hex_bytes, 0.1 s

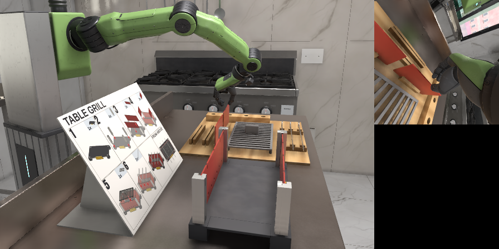R 151 313 1297, 12 88 46, -97 0 26, 15, tips 15 32 124, 24 62 125, 7 62 125, -10 40 66. Base. Camera 1318, -1 30 95, 100 2 0

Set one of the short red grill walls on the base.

838802871800800800D8C800800800800800800800800800800800800800800800
